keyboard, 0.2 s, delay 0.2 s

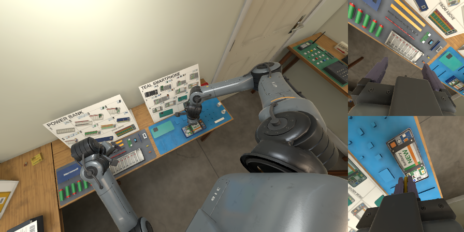R 107 812 311, 0 100 0, 18 0 -98, 12. L -317 679 79, 0 100 0, 62 0 79, 94. Base. Head -52 66. Camera 901, 0 91 41, 100 0 0

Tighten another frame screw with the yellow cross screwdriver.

R> w1 e21 x4
